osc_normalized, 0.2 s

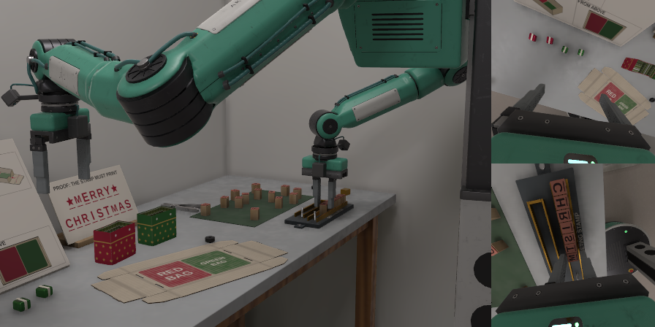R 302 -411 44, 0 0 -100, -99 17 0, 28. L 593 303 234, 0 0 -100, 0 -100 0, 110. Base. Camera -117 1284 486, 35 -92 -19, -94 -35 -1

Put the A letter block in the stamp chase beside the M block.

[0.071, -0.021, 0.080, -0.003, 0.000, -0.033, 0.50, 0.000, 0.000, 0.000, 0.000, 0.000, 0.000, -1.00, 0.000, 0.000, 0.000]
